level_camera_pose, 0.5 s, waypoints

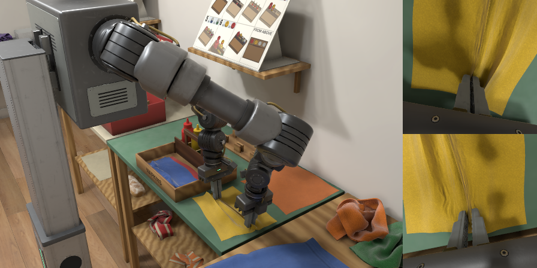R 129 827 1045, -9 98 15, 84 0 54, 8. L 30 827 1200, 7 99 -10, -84 0 -54, 3. Base. Camera 842, -1 44 90, 100 3 0
R532707511491598515584500554008 L508707550507599490416500446003 B500500500

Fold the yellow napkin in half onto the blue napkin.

R532705511491599514584499554008 L507705550506599489416500446004
